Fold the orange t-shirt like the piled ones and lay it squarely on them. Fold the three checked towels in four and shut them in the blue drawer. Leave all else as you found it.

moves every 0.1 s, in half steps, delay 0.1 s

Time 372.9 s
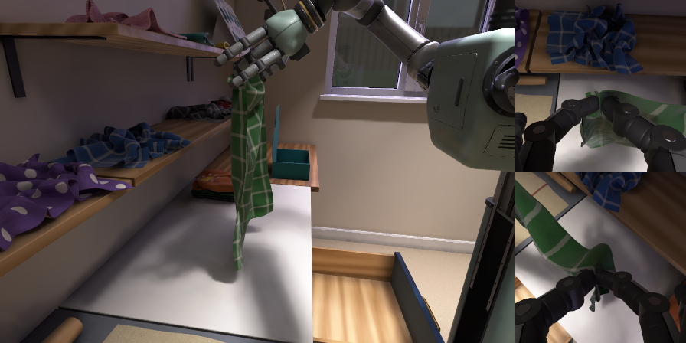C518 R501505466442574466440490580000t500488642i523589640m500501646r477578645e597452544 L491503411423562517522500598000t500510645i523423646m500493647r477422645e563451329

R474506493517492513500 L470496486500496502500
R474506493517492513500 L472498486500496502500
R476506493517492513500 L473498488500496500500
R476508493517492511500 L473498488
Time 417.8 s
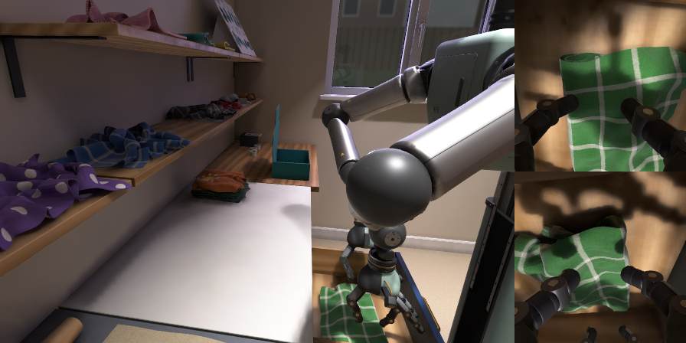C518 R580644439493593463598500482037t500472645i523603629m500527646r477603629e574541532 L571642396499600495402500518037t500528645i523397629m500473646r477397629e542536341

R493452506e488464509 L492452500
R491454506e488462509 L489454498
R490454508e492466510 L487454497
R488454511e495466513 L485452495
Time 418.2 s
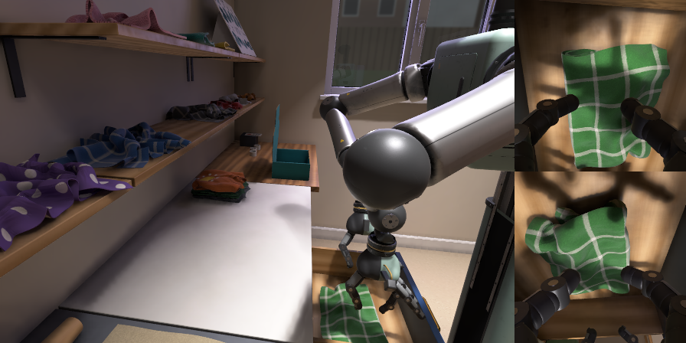C518 R578634439493593463598500482037t500472645i523603629m500527646r477603629e572534534 L569631395499600495402500518037t500528645i523397629m500473646r477397629e540529340

R487456513e495462513 L483454496
R485458514 L480458494
R487462513 L483464496e496464491
R490472510 L487472495e495464495
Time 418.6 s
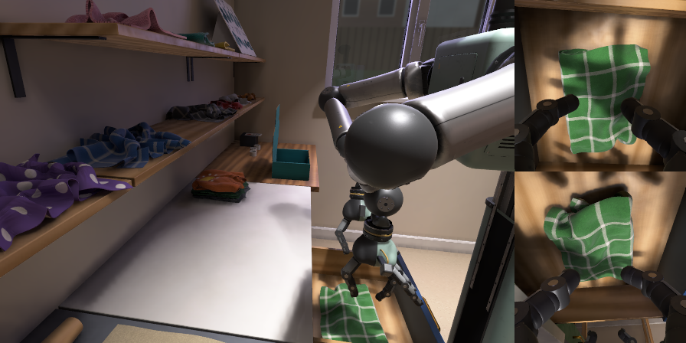C518 R574624442493593463598500482037t500472645i523603629m500527646r477603629e571526537 L565621394499600495402500518037t500528645i523397629m500473646r477397629e539521337

R492480508 L491480496e496470499
R497488505 L496490499
L500496500
hold
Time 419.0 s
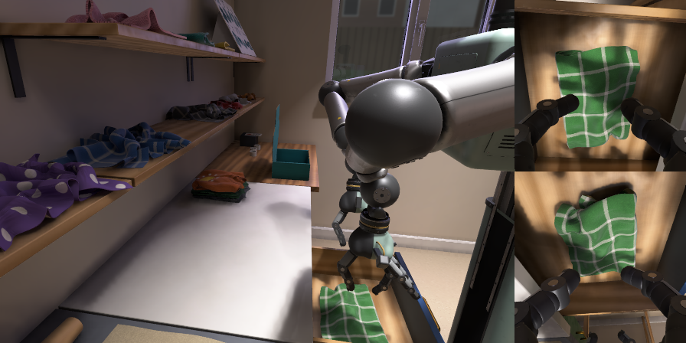C518 R572619444493593463598500481037t500472645i523603629m500527646r477603629e571522539 L563617393499600495402500518037t500528645i523397629m500473646r477397629e538516337

hold
hold
R496494501502494502500t500502500m500499500 L496494499498504500500t500499500m500501500
R488486501507488503500i500499501m500498500 L487486497496508501500m500502500
R480476502513484501500t500507498i500496503m500491498r500497503 L478478495496514501500t500492498i500503502m500513497r500503503
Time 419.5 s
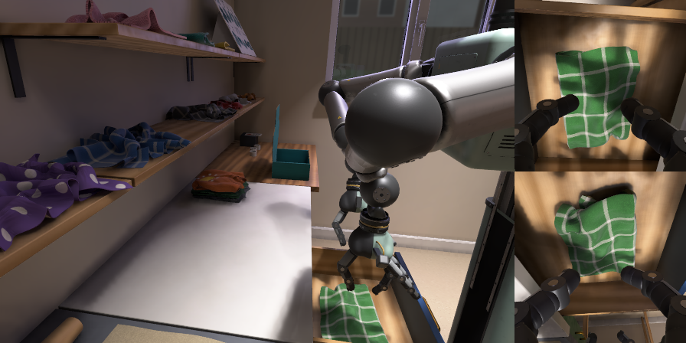C518 R572619444494593464599500483037t500472645i523603629m500526646r477603629e571522539 L562617393499600494402500519037t500528645i523397629m500473646r477397629e538515337

R474470504516480500500t500501500i500499500m500500501r500499500 L472474492495518503500t500499500i500501500m500502500r500501500e493462506
R468462505519474502500i500501499m500501501 L465468491493520504500t500494499i500501501m500508498r500502501e489446515
R464458506521472502500r500501499 L461462492493522504500t500502501i500498498m500496502r500499499e492446510
R462456506521472502500r500502498 L459460493493522504500r500498498e497450507
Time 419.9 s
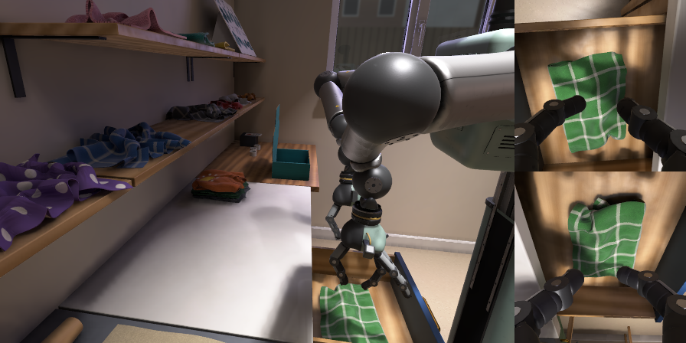C518 R566613445497596473600502499031t500475645i523601630m500524647r477600632e564513531 L556611391496599490405499531027t500524644i523399630m500480645r477401632e537507338

R462456504521470502500t500499500 L459460493493522504500i500499499r500497498e498440511
R460456505521470502500r500504496 L457458493493524504500r500496496e501442512
R458454505521470504500r500503498 L456456493491524504500
R458452505521472504500 L456454495491522504500m500499500e504456507
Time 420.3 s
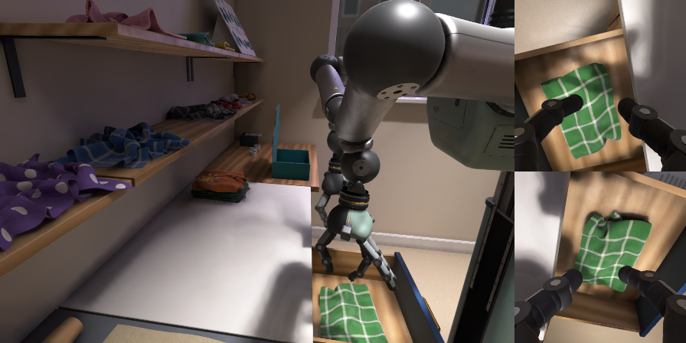C518 R557604446501599488598502522033t500474645i523603629m500524647r477599633e558500520 L546603389492599486412499548031t500526645i523397629m500477647r477400631e537495340

R458452505519472504500r500504497 L454454496493522504500r500499499e508442508
R458450503516470507500r500502498 L452452496493520506500e510444508
R456448504514468509500 L452450496492518508500
R451446502512468510500r500501499e504440464 L450446497492520510500
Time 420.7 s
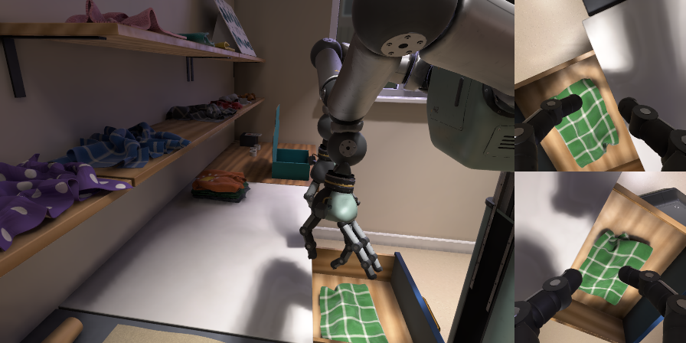C518 R547593447498600502590501543033t500474645i523603629m500524647r477602630e556488510 L536593388486597482421500561032t500526645i523397629m500476647r477397629e538483341

R451446499512470510500r500503497e511424459 L450444495493520508500
R450444497511470512500e513432458 L448444495493518508500e519448502
R448442495513468512500 L446442496492518508500e519442510
R446442497512468510500 L445440500492520510500e518454506
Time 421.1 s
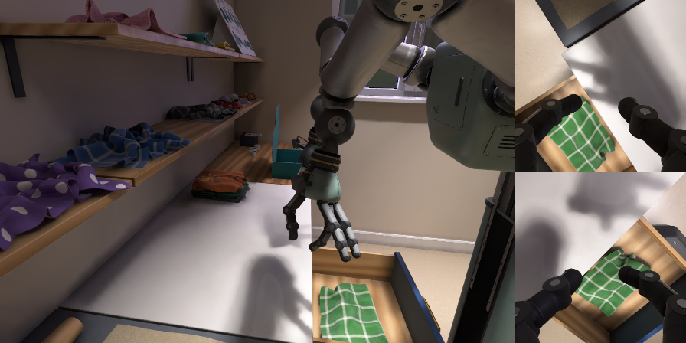C518 R535581447489599510577502563033t500474645i523603629m500524647r477601631e558474502 L524581386478595480431499572032t500526645i523397629m500476647r477397629e542474340

R444444498510468510500 L446442504492520508500
R446446496510470510500 L446444504493518508500
R446446496511470512500 L446444506493518508500
R446446497509470512500 L449446509494518510500
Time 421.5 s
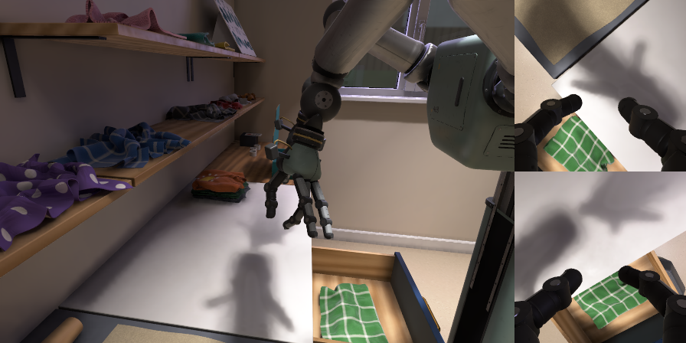C518 R522569446479597514560501580033t500474645i523603629m500524647r477601631e562465495 L511568386469593478442500582032t500526645i523397629m500476647r477397629e545466341

R447446499507470513500 L448446514494518510500
R447444499505470513500 L448444514496516509500
R447444499503472514500 L450444513496514509500
R444442498503470514500 L447442512496516509500e510478508
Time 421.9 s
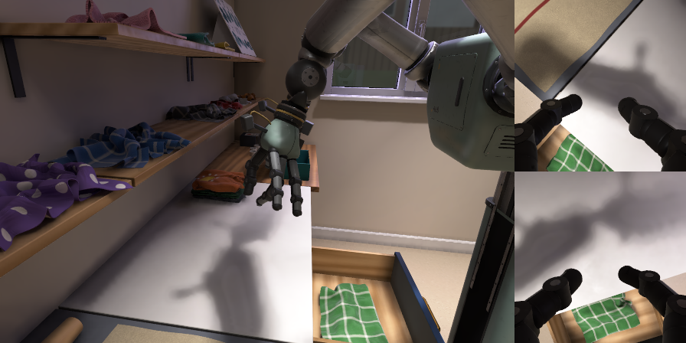C518 R510557445467593514540501592033t500474645i523603629m500524647r477601631e565458494 L499557388461590480453500589032t500526645i523397629m500476647r477397629e548461341

R446444496503470514500 L447444512496516509500
R444446498503472514500 L445446512498514509500
R444452498503472512500 L445452512498514509500
R440458499503472514500 L443458512496516509500
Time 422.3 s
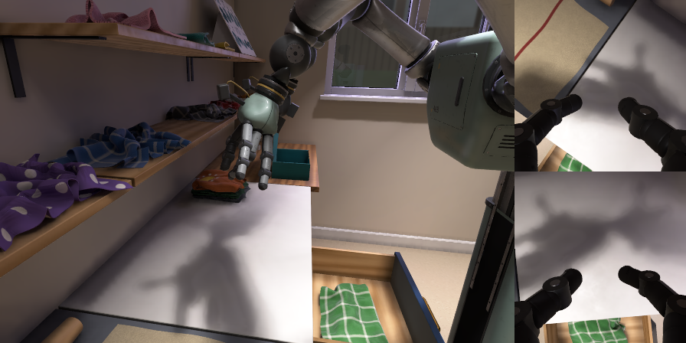C518 R497545444456589507518501598033t500474645i523603629m500524647r477601631e568454495 L487545390454587482464500593032t500526645i523397629m500476647r477397629e550457342

R438466499503472514500 L442462515496516509500
R436474500501474512500 L440468517497514507500
R434480500500478508500 L438474518499512506500
R436484500500482508500 L439480520499510506500
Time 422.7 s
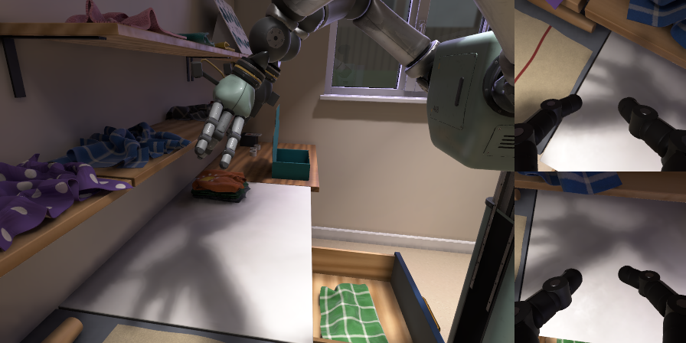C518 R482537443447585499497500600033t500474645i523603629m500524647r477601631e568454496 L473537393448584486475501597032t500526645i523397629m500476647r477397629e549456345

R442490498499484506500 L447486518499510504500
R455494500497488505500 L458490515499508504500
R469494501499492504500 L470492513
R486496501 L487494507500502502500
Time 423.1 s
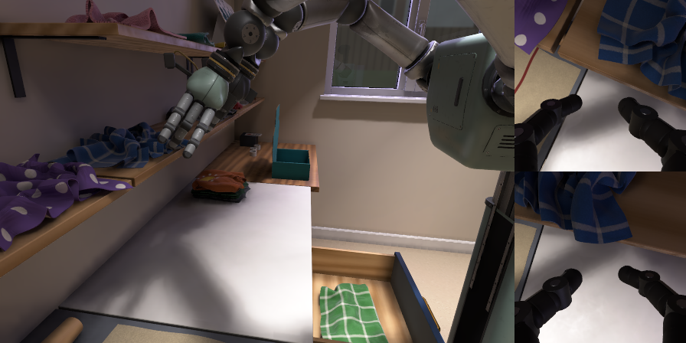C518 R469535442445583492485500599033t500474645i523603629m500524647r477601631e566457495 L460534397444582490482500598032t500526645i523397629m500476647r477397629e547458349

hold
R504498501498500502500
hold
hold
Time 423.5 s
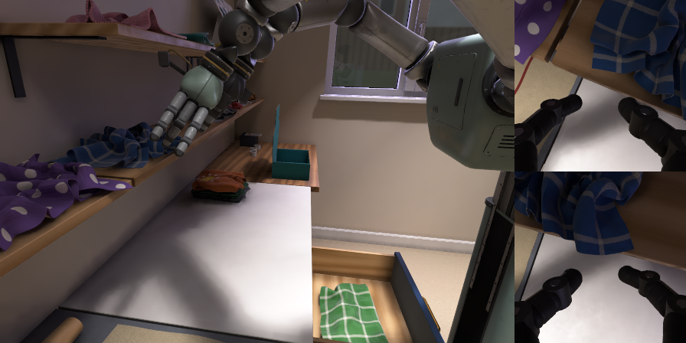C518 R467535442443582491483500599033t500474645i523603629m500524647r477601631e565458495 L458533397444582490483500599032t500526645i523397629m500476647r477397629e546458350

hold
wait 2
L505498503
hold
R505498503
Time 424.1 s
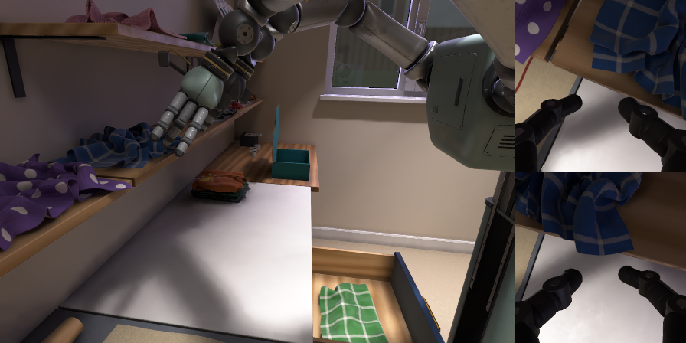C518 R467535442443582491484500599033t500474645i523603629m500524647r477601631e565458495 L458533398444582490483500599032t500526645i523397629m500476647r477397629e546458350

hold
hold
R496498501500502500500 L495498503498502500500
R488498501500506500500 L485500505
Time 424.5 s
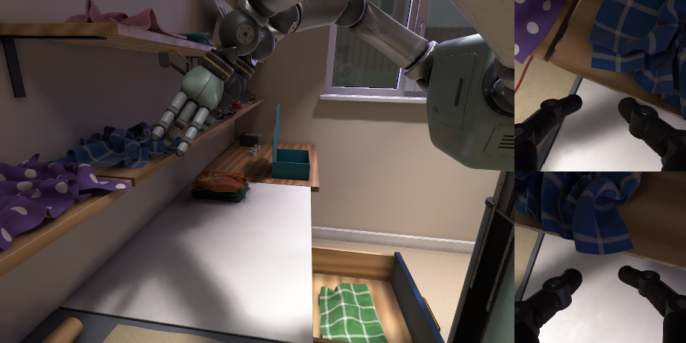C518 R467535442443582491484500599033t500474645i523603629m500524647r477601631e565458495 L458533398444582490483500599032t500526645i523397629m500476647r477397629e546458350

R480502500500510500500 L475502508500504500500e484524512
R473504500500512500500 L469504507500504500500e479532509
R471504498500514500500 L466508505500504500500e482528512
R473506500500516500500 L467508507500506502500
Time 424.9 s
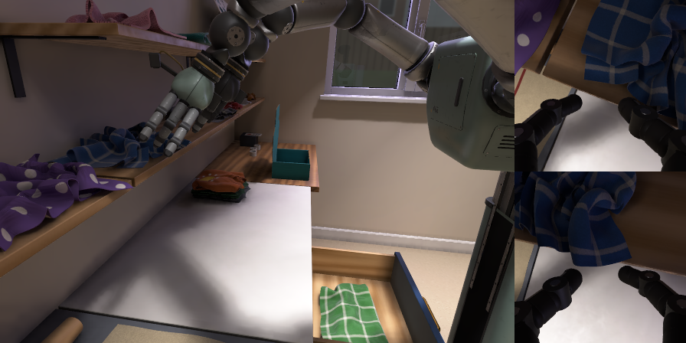C518 R462536442443582494490500599033t500474645i523603629m500524647r477601631e563461490 L453534399444582491486501599032t500526645i523397629m500476647r477397629e543462352

R478508503500514500500 L471510506500506502500
R482510504500510502500 L475510508500504500500
R486516501 L479514509
R488518501500502500500 L483518508
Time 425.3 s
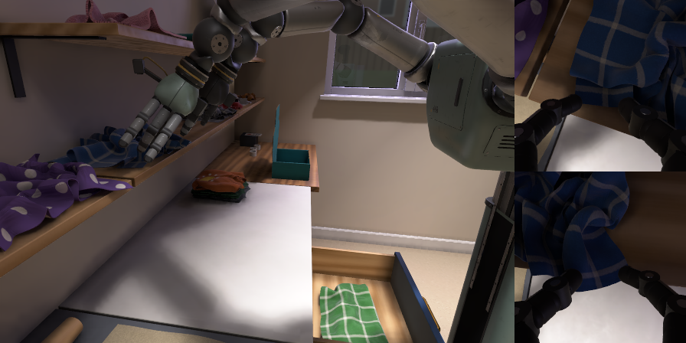C518 R456538442443582500500500600033t500474645i523603629m500524647r477601631e561466482 L445537400443582494490500599032t500526645i523397629m500476647r477397629e541466356

R495520503 L491520504
R500518502e490526500 L498516500
R504516501e489528506 L504514499
R505512503 L504510501
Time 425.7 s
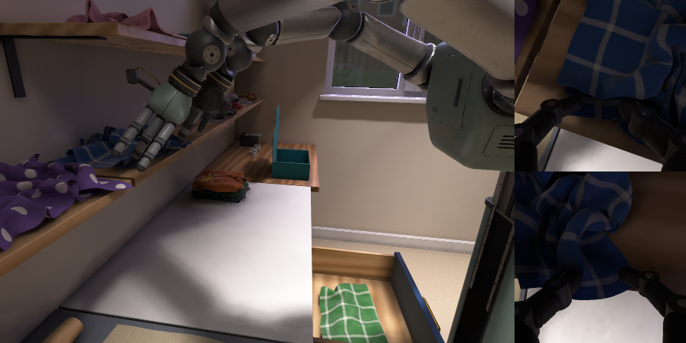C518 R454542442443582501501500600033t500474645i523603629m500524647r477601631e559470480 L442541401443582494490500599032t500526645i523397629m500476647r477397629e539468358

R503510503 L503506503
R502506502 L502502502
L502502502
R503504503500500500500
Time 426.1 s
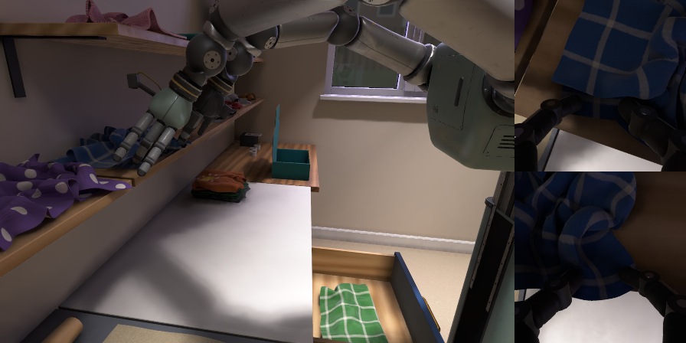C518 R454544442443582501501500600033t500474645i523603629m500524647r477601631e558472481 L442543401443582494490500599032t500526645i523397629m500476647r477397629e538469357

hold
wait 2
Rt500499501
R505506503 L504500501
R505508503 L504504501
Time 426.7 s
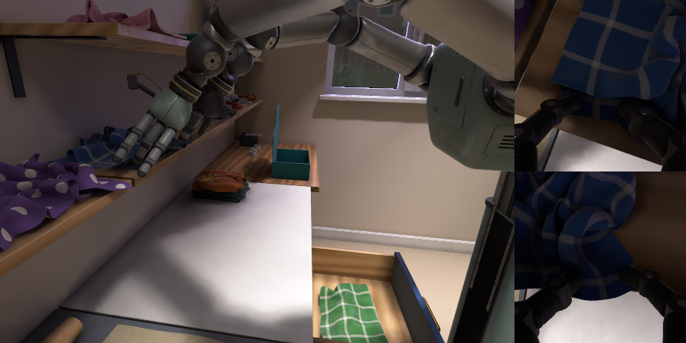C518 R454545442443582500501500600033t500474645i523603629m500524647r477601631e558472482 L442543401443582494490500599032t500526645i523397629m500476647r477397629e538470357

R502510502 L504504501
Rt500499500 L506504501
L513504501
L516504500
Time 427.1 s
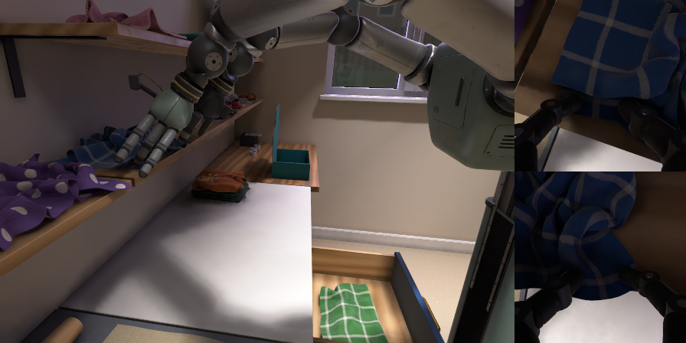C518 R454545442442582500501501600033t500474645i523603629m500524647r477601631e558472482 L443543401443582494490500599032t500526645i523397629m500476647r477397629e538470357

L515504501t500501501
Rt500498501
hold
hold
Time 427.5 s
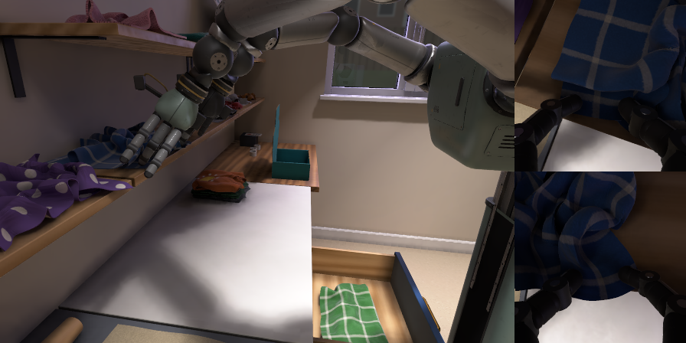C518 R454545442442582500501501600033t500474645i523603629m500524647r477601631e558472482 L445543401443582494490500599032t500526645i523397629m500476647r477397629e539469355

Lt500501500
R503510503498500500500t500498501
R503510503494500501500
R503510503494500499500t500497501 L502504502t500501500
R504510501496500499500t500498501r500502498
